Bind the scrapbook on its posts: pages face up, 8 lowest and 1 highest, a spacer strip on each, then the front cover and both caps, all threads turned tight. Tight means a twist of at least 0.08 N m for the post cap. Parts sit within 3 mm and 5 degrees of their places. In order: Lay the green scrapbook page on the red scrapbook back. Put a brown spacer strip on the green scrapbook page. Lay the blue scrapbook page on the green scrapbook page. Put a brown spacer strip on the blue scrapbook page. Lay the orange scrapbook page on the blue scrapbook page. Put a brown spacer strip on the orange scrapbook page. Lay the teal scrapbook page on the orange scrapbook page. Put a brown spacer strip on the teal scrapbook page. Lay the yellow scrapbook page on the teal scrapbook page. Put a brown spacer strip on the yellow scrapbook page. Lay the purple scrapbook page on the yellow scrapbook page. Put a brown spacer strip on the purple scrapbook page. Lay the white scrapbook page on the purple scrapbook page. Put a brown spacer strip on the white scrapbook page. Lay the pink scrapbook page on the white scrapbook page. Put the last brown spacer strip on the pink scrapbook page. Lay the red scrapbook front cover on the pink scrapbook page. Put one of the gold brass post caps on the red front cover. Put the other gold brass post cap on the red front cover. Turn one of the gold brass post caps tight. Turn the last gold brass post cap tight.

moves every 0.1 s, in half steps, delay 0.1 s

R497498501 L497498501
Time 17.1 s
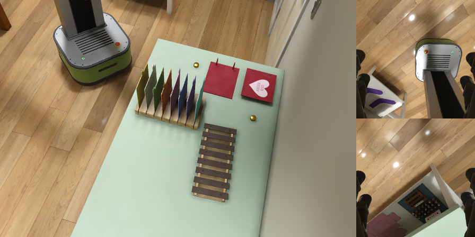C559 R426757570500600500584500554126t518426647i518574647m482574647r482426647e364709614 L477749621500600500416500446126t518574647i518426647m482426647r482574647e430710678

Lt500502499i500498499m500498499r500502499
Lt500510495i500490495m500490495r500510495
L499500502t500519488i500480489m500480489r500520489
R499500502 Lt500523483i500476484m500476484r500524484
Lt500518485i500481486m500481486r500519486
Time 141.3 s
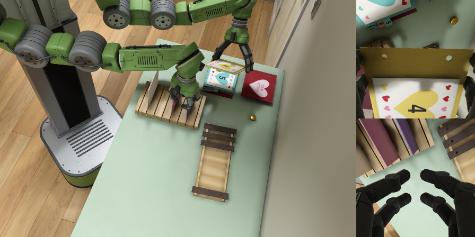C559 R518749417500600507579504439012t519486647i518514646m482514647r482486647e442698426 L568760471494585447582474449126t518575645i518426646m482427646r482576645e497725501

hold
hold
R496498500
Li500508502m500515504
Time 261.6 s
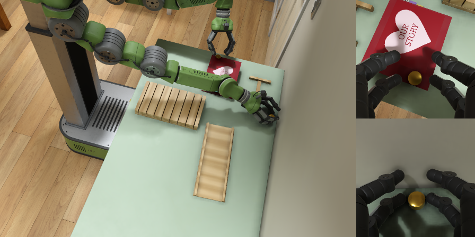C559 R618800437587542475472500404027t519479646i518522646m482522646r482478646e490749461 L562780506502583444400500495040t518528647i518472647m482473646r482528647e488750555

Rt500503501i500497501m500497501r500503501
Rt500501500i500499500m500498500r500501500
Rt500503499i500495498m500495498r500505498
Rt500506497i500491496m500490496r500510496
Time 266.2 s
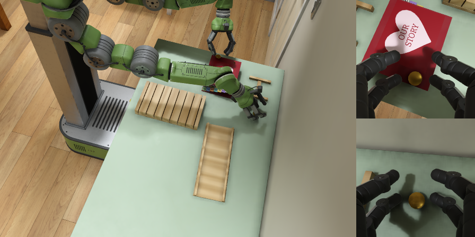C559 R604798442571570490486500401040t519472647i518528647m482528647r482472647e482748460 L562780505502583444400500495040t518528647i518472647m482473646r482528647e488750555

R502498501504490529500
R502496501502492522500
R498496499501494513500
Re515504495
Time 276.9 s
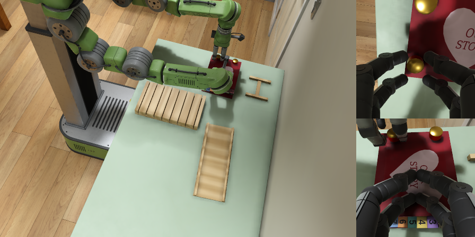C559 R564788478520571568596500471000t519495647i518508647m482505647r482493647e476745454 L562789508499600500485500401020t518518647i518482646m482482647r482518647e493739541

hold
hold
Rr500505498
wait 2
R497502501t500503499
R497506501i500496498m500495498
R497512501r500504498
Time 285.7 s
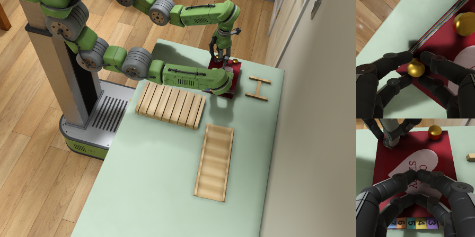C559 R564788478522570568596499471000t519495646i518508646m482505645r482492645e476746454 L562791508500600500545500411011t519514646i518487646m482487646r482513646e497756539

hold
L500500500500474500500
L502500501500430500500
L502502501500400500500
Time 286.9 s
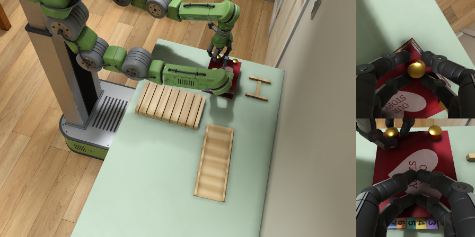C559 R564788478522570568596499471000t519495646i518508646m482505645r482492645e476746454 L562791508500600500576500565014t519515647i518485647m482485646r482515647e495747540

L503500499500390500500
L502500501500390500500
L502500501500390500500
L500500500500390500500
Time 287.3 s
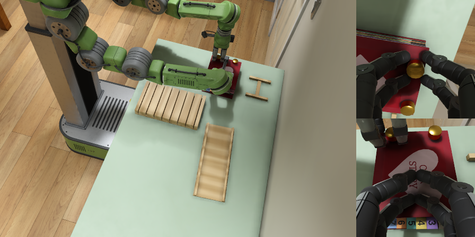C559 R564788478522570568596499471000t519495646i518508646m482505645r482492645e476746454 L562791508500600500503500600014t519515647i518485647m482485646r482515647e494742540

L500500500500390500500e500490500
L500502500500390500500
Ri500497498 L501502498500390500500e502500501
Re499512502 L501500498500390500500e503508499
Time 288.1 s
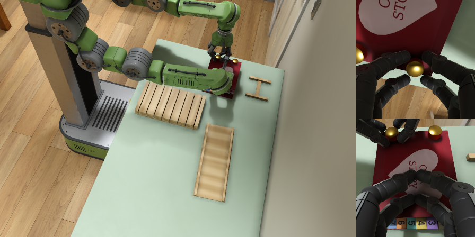C559 R564788478522570568596499471000t519495646i518508646m482505645r482492645e476746454 L562791508500600500400500493014t519515647i518485647m482485646r482515647e493739541

L501500498500390500500e502500501
L500500500500390500500e500500500
Ri500496499 L500500500500388500500e500500500
L500502500500388500500e500498500
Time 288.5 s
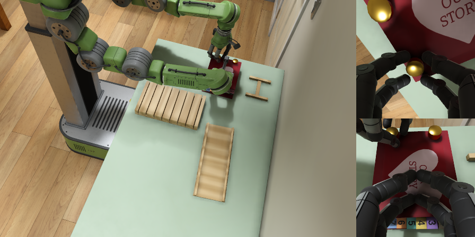C559 R564788478522570568596499471000t519495646i518508646m482505645r482492645e476746454 L562790508500600499438499422014t519515647i518485647m482485646r482515647e493739541

L501502498502390501500e501500498
L501500498500416500500
L500500500500458500500
hold
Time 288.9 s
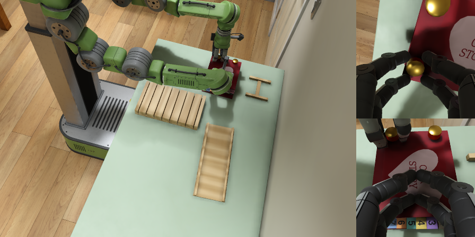C559 R564788478522570568596499471000t519495646i518508646m482505645r482492645e476746454 L562791508500600500502500400014t519515647i518485647m482485646r482515647e493739541

hold
L503502499t500496500i500503500m500502500r500497500
Lt500494500i500505500m500504500r500495500
Lt500494500i500505500m500504500r500495500
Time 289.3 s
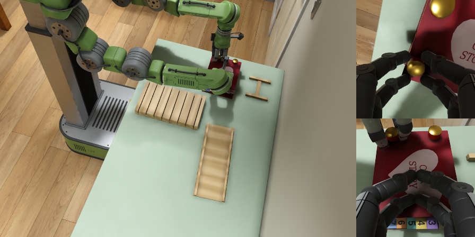C559 R564788478522570568596499471000t519495646i518508646m482505645r482492645e476746454 L562791508500600500504500400011t519513647i518486647m482486646r482514647e493738541

L500500500t500494500i500505500m500504500r500495500
Lt500494500i500505500m500504500r500495500
Li500505500m500504500r500495500
Li500500499m500505500r500495500
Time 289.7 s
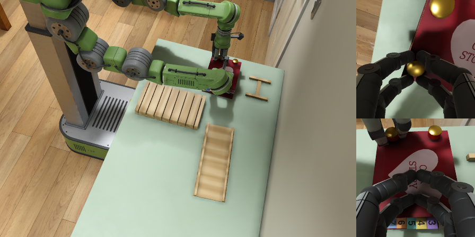C559 R564788478522570568596499471000t519495646i518508646m482505645r482492645e476746454 L562791508500600500504500400000t519507648i518491647m482491646r482508647e493738541

Lt500497499i500503499m500501500r500499500
Lt500488494i500516493m500513494r500486493
Lt500479488i500529484m500526484r500474483
L500500500500508500500t499473483i500536475m500534476r500465475
L500500500500546500500i500535476m500533478r500467477
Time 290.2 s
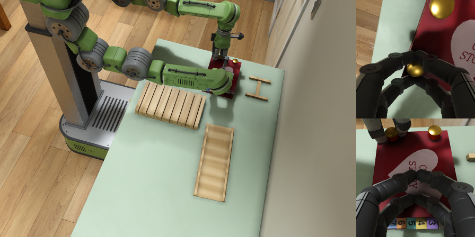C559 R564788478522570568596499471000t519495646i518508646m482505645r482492645e476746454 L562791508500600500504500400000t519504647i518494646m482494646r482505646e493738541

L500500500500588500500t499477486i500532479m500529481r500470480
L500500500500606500500t499481489i500527484m500524486r500474485
L500500500500610500500t499479487i500530481m500528483r500471482
L500500500500610500500t499477485i500533478m500531480r500468479
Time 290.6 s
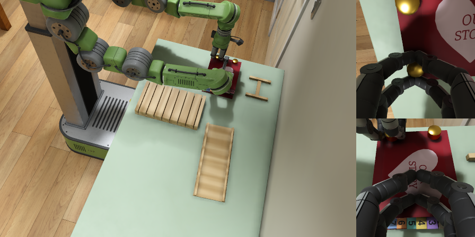C559 R564788478522570568596499471000t519495646i518508646m482505645r482492645e476746454 L562791508500600500451500413000t519504646i518494646m482495645r482504646e493741541

L500500500500610500500t500475484i500535476m500532478r500467477
L500500500500610500500
L500500500500610500500
L500500500500610500500
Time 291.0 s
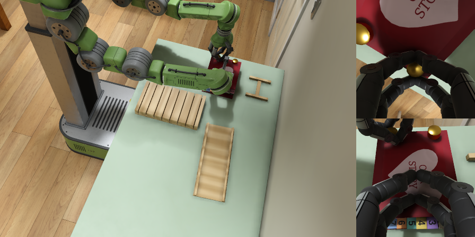C559 R564788478522570568596499471000t519495646i518508646m482505645r482492645e476746454 L562791508500600500403500477000t519503646i518494646m482495645r482504646e494744540

L500502500500612500500
L500502500500610500500
L500500500500610500500
L500500500500610500500
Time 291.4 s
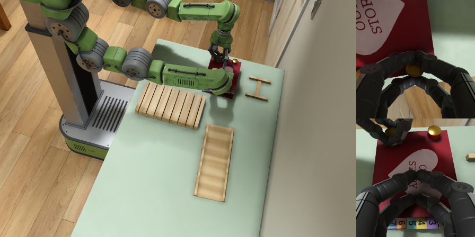C559 R564788478522570568596499471000t519495646i518508646m482505645r482492645e476746454 L562791508500600500418500557000t519503646i518494646m482495645r482504646e494748540

L501500498500610500500
L501500498500610500500e504504495
L501500498500610500500e501496496
L500500500500610500500e501496498
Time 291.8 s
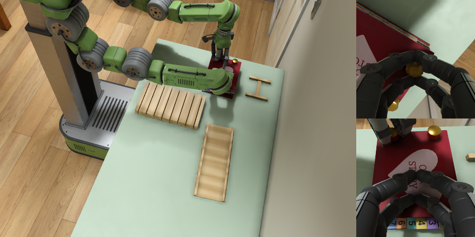C559 R564788478522571568596499471000t519495646i518508646m482505645r482492645e476746454 L562791508500600499487501599000t519503646i518494646m482495645r482504646e495750540

L500500500500610500500e501500498
L500500500500610500500e501500498
L500500500500610500500e499498497
L500500500501610498500e499498497
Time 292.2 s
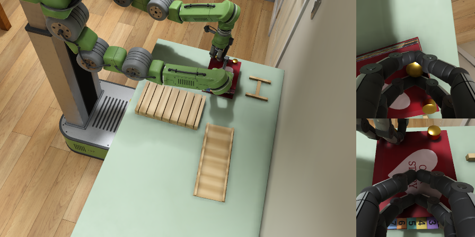C559 R564788478522570568596499471000t519495646i518508646m482505645r482492645e476746454 L562791508500600499565501576000t519503646i518494646m482495645r482504646e495750540

L500500500501610498500
Re500512500 L500500500500610500500e500500500
Re500514500 L500502500500610500500e500494500
L499500502500610500500
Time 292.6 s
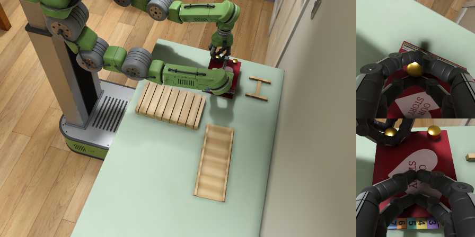C559 R564788478522570568596499471000t519495646i518508646m482505645r482492645e476746454 L562791508500600500600500504000t519503646i518494646m482495645r482504646e495750540

L499500502500610500500
L502502501500612500500
L502502501500604500500t499476485i500534477m500531479
L500500500500564500500t499484490i500525485m500523486r500476485
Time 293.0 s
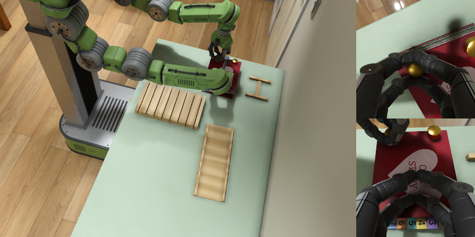C559 R564788478522570568596498471000t519495646i518508646m482505645r482492645e476746454 L562791508500600500570500428000t519503646i518494646m482495645r482504646e496752539

L500500500500522500500t499499497i500507495m500505496r500495496
Lt499510500i500493500m500492501r500509500
Lt500510501i500491501m500491502r500510501
Lt500508501m500492502
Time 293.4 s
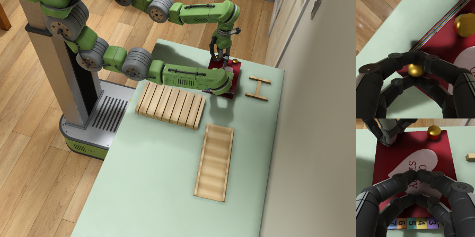C559 R564788478522570568596499471000t519495646i518508646m482505645r482492645e476746454 L562791508500600500546500411000t519507646i518493645m482493645r482506645e496753539

Lr500505501
hold
L502502501500492500500
L502502501500454500500
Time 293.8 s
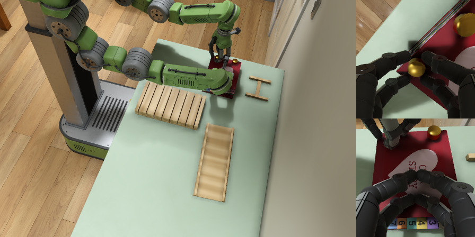C559 R564788478522570568596498471000t519495646i518508646m482505645r482492645e476746454 L562791508500600500546500411013t519515647i518486647m482485647r482515646e496753539

L500500500500412500500
L500500500500392500500
L500500500500390500500
L502500501500390500500
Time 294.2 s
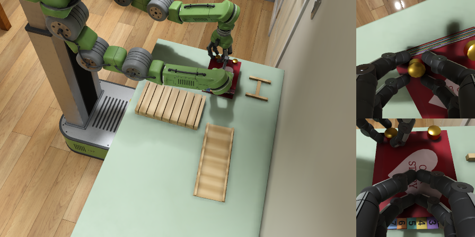C559 R564788478522570568596499471000t519495646i518508646m482505645r482492645e476746454 L562791508500600500586500449014t519515647i518485647m482485647r482515646e495750540

L501502498500390500500
L501502498500390500500
L500500500499390502500
L502500501499390502500
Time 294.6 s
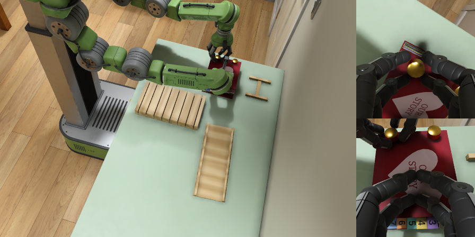C559 R564788478522570568596498471000t519495646i518508646m482505645r482492645e476746454 L562791508500600500596500530014t519515647i518485647m482485647r482515646e494746540

L502500501502390501500
L500500500502390501500
L500502500500390500500
L500502500500390500500e499494502
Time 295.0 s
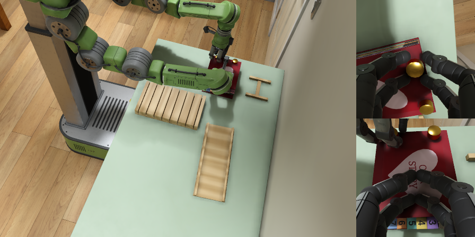C559 R564788478522570568596498471000t519495646i518508646m482505645r482492645e476746454 L562791508500600500542500591014t519515647i518485647m482485647r482515646e493740541

L500500500500388500500e502504501
L501500498500390500500
L503500499500390500500e502496501
Re500502500 L502502501500390500500e502506501
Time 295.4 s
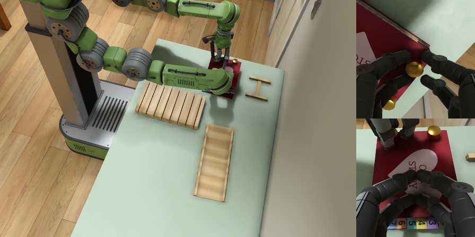C559 R564788478522570568596499471000t519495646i518508646m482505645r482492645e476746454 L562791508500600500461500592014t519515647i518485647m482485647r482515646e493739541

L500500500500390500500e502506501
L501500498500390500500e502502501
L500502500500388500500e502502501
L500500500500390500500e499500502
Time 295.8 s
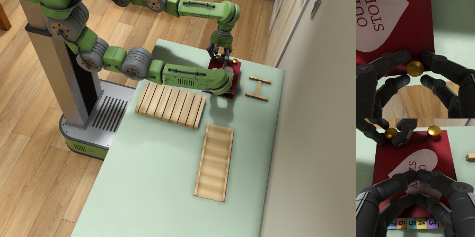C559 R564788478522570568596498471000t519495646i518508646m482505645r482492645e476746454 L562791508500600500406500533014t519515647i518485647m482485647r482515646e493739541

L500500500500390500500e500500500
L500502500500390500500e500500500
L502502501500390500500e500500500
L502500501500388500500e502500501
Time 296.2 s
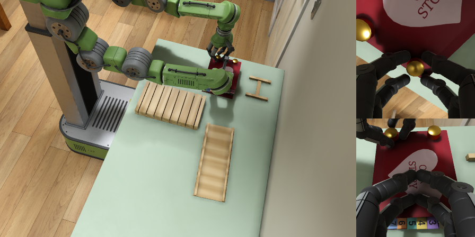C559 R564788478522570568596498471000t519495646i518508646m482505645r482492645e476746454 L562791508500600500412500452014t519515647i518485647m482485647r482515646e493739541

Rm500497499 L500500500500388500500
L500500500500390500500e500494500
L501502498500398500500e500500500
L503500499500436500500
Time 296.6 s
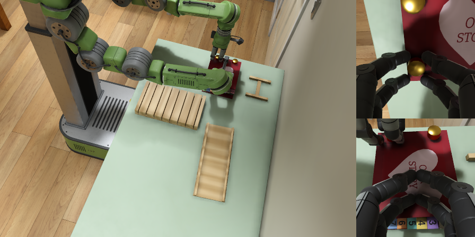C559 R564788478522570568596498471000t519495646i518508646m482506645r482493645e476746454 L562791508500600500477500403014t519515647i518485647m482485647r482515646e493738541

L502500501500478500500
L500502500500496500500
hold
Lt500497500i500503500m500503500r500497500
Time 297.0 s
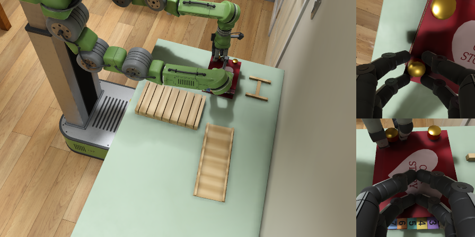C559 R564788478522570568596498471000t519495646i518508646m482506645r482493645e476746454 L562791508500600500506500400014t519515647i518485647m482485647r482515646e493738541

Lt500495500i500505500m500506500r500495500
Lt500495500i500505500
Lt500495500i500505500m500506500r500495500
Lt500495500i500505500m500506500r500495500
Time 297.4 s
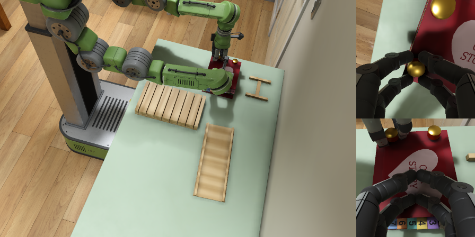C559 R564788478522570568596498471000t519495646i518508646m482506645r482493645e476746454 L562791508500600500505500400004t519510647i518490647m482490647r482511647e493738541

Lt500495500i500506500m500505500r500495500
L500500500500508500500t500498500i500502500m500502500r500497500
L500500500500546500500t500492496i500513494m500513494r500488495
L500500500500588500500t500486493i500520489m500520489r500481490
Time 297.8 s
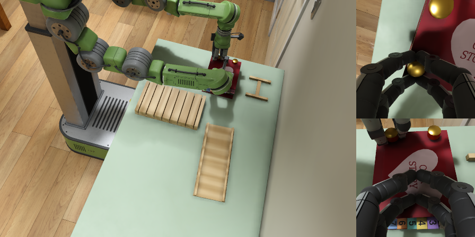C559 R564788478522570568596499471000t519495646i518508646m482506645r482493645e476746454 L562791508500600500498500400000t519507647i518493648m482494647r482507647e493738541

L500500500500608500500t500486493i500521489m500521489r500480490
L500500500500610500500t499484492i500523487m500523487r500477487
L500500500500610500500t499483490i500527484m500526484r500474485
L500500500500610500500t499481489i500530482m500529482r500471482
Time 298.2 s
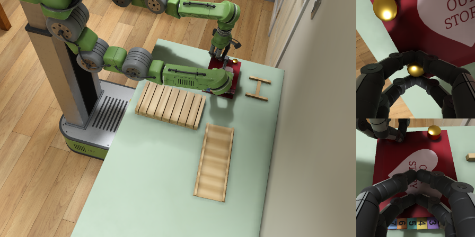C559 R564788478522570568596499471000t519495646i518508646m482506645r482493645e476746454 L562791508500600500428500431000t519504646i518494647m482496646r482506646e493741541

L500500500500610500500t500479487i500533478m500532478r500468479
L500500500500610500500t500477485i500536475m500535475r500466476
L500500500500610500500
L500500500500610500500
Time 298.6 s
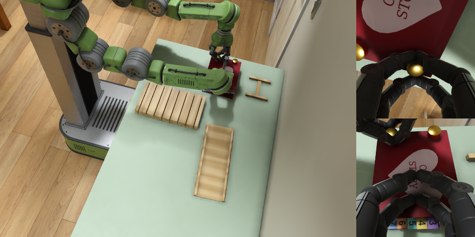C559 R564788478522570568596499471000t519495646i518508646m482506645r482493645e476746454 L562791508500600500400500507000t519504645i518494646m482496646r482506646e494745540

L500500500500612500500
L502500501500612500500
L502500501500610500500
L500500500500610500500
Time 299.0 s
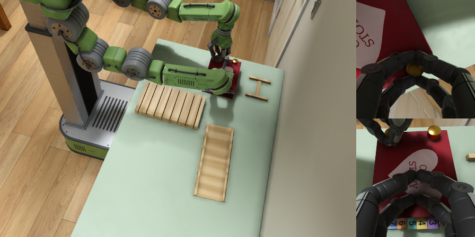C559 R564788478522570568596499471000t519495646i518508646m482506645r482493645e476746454 L562791508500600500438500579000t519504645i518494646m482496646r482506646e495748540

L500502500500610500500e503504497
L500502500500610500500e501498498
L500500500500610500500e501498498
L500500500500610500500e501500498
